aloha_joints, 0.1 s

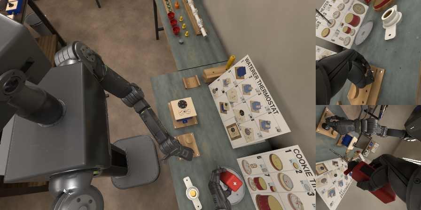R joints 52 73 -80 97 -7 46 -14, 495 -229 291, 79 56 -26, -58 82 0, 35, tips 20 11 104, 17 61 106, 2 58 106, -10 56 102, -24 83 88. L joints 22 3 -72 77 -7 -56 40, 400 -111 23, 7 10 -99, -81 59 1, 0, tips 14 -28 91, 16 -45 92, 6 -37 57, -8 -35 51, -17 -33 47. Torso joints 939. Base. Camera 286 -184 953, 3 40 -92, 98 -20 -6
[0.386, 0.052, -1.255, 1.347, -0.115, -0.972, 0.695, 0.00, 0.014, -0.028, 0.091, 0.016, -0.045, 0.092, 0.006, -0.037, 0.057, -0.008, -0.035, 0.051, -0.017, -0.033, 0.047, 0.903, 1.271, -1.397, 1.697, -0.126, 0.797, -0.250, 0.44, 0.020, 0.011, 0.104, 0.017, 0.061, 0.106, 0.002, 0.058, 0.106, -0.010, 0.056, 0.102, -0.024, 0.083, 0.088, 0.939, 0.000, 0.000, 0.000]

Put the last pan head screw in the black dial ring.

[0.388, 0.058, -1.252, 1.377, -0.108, -0.995, 0.687, 0.00, 0.015, -0.032, 0.089, 0.016, -0.042, 0.091, 0.006, -0.037, 0.057, -0.008, -0.034, 0.051, -0.017, -0.033, 0.047, 0.904, 1.273, -1.398, 1.700, -0.127, 0.795, -0.248, 0.25, 0.015, 0.038, 0.098, 0.017, 0.049, 0.104, 0.003, 0.048, 0.103, -0.011, 0.052, 0.101, -0.024, 0.083, 0.088, 0.940, 0.000, 0.000, 0.000]
